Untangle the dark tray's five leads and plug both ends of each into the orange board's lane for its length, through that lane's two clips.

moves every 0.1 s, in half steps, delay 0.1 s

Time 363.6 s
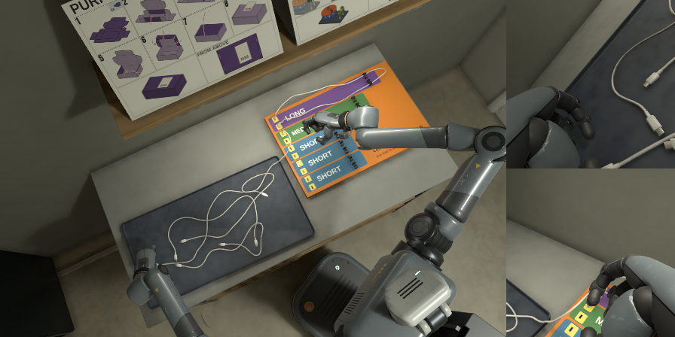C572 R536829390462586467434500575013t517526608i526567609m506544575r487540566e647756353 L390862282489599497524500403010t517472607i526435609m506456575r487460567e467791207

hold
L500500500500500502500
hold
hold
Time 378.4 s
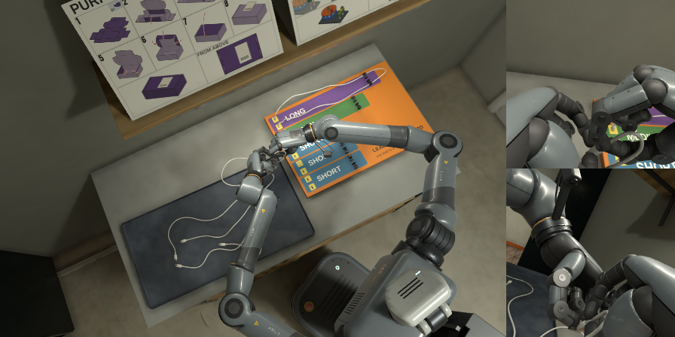C572 R501831373445578471418442500000t515534609i524549609m506545564r486543556e630794364 L499836371566567533558483420000t517467608i525446609m506456565r487458558e475790245

Lm500499499r500499499
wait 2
Rt503509495i499494495r500499501
Rt503505497i500501498m500499505r500498504
Rt502499499i501509500m500498508r500498507
Rt502497499i501512500m500500507r500500507
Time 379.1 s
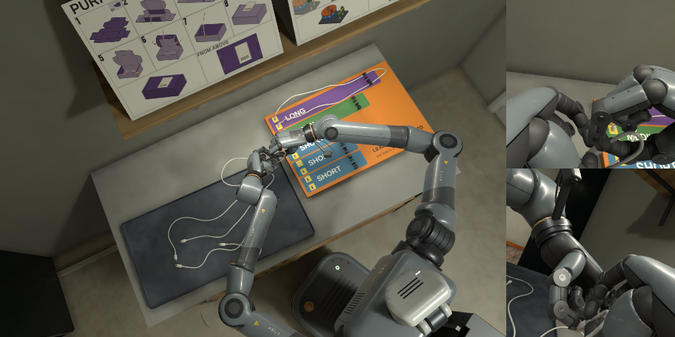C572 R501832373445578471418442500000t515534608i524550609m506545565r487542557e630794364 L499836371566567533558483420000t517467608i525446609m506455563r486457557e475790245

Rt501496500i501511501m500500506r500500506
Rt501496500i501506501m500501504r500499504
Rt500499500i500501500m500500503
hold
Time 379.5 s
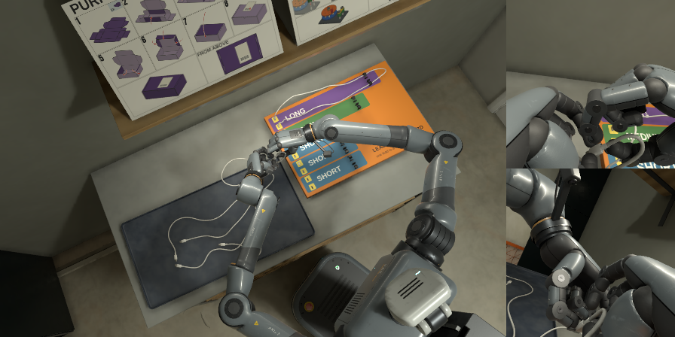C572 R501831374445578471418442500006t517531608i525562609m506544573r487541565e630794364 L499836371566567533558483420000t516467607i525446609m506455563r486457557e475790245

hold
hold
hold
hold
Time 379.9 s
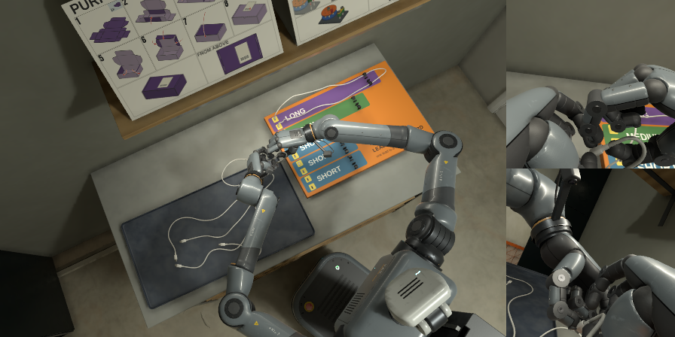C572 R501831374445578471418442500006t517530608i525562609m506544575r487540566e630794364 L499836371566567533558483420000t516466607i525446609m506455563r486457557e475790245

Rt500501500
Rt501502500
hold
hold
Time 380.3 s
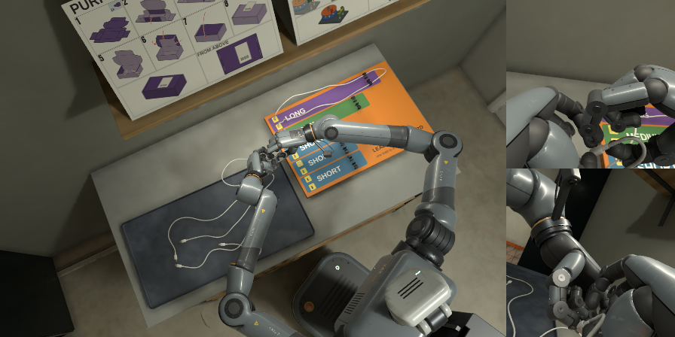C572 R501831374445578471418442500006t517530608i525562609m506544575r487540566e630794364 L499836371566567533558483420000t516466607i525446609m506455563r486457557e475790245

hold
hold
Rt500501499
hold
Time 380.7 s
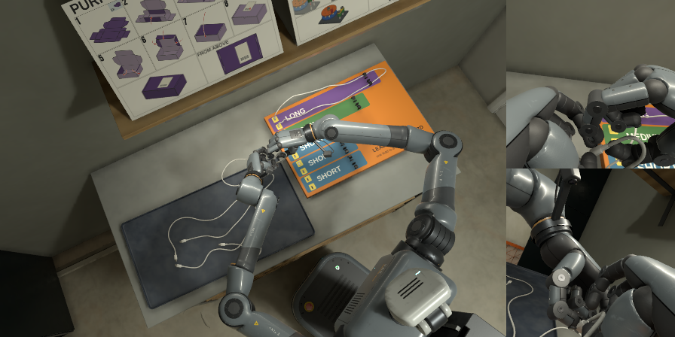C572 R501831374445578471418442500005t517531608i525562609m506544575r487540566e630794364 L499836371566567533558483420000t516466607i525446609m506455563r486457557e475790245

hold
hold
hold
hold
R500502500497508497500
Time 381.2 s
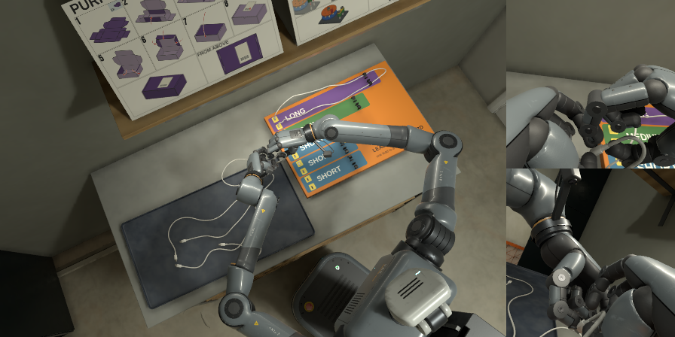C572 R501831374445578471418442500005t517531607i525562609m506544575r487540566e630794364 L499836371566567533558483420000t516466607i525446609m506455563r486457557e475790245

R499504498491518494500
R499502498490520491500
R499504498490520489500 Lt503495498
R497506497492520490500t500500501 Lt503493498i499508495
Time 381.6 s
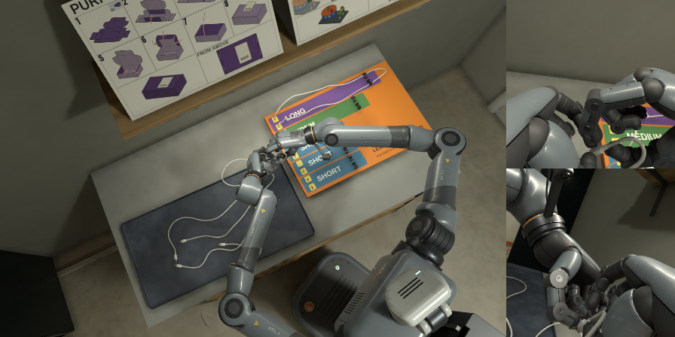C572 R501832374445579472417445510005t517532607i525562609m506544575r487540566e631787365 L499836371566567533558483420000t516466607i525446610m506455563r486457557e475790245

R492506490491516494500 Lt503492497i499509494
R494506490493512496500t500499502 Lt503491497i499510493
R502504500495512495500 Lt504490496i499512492
R503504505495512495500 Lt505490496i499512491
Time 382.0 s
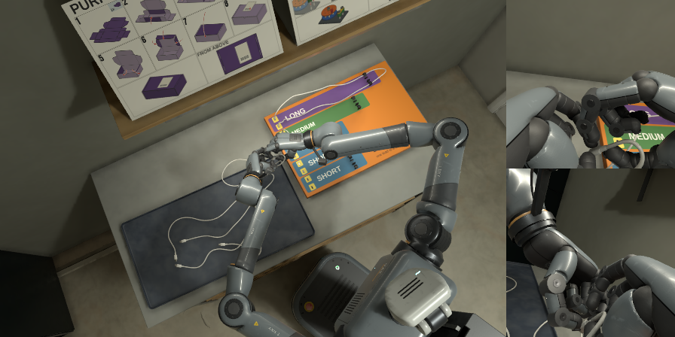C572 R500833373446580474416451524004t516532606i525562609m506544575r487540566e627771366 L499836371566567533558482421000t515466606i525446610m506455563r486457557e475791245

R501504502495512495500t501499502
R500506500495510495500t501499502 Li499513490
R500502502495512495500 Lt504493497i499511492
R500502500496512493500 Lt503496499i499507494
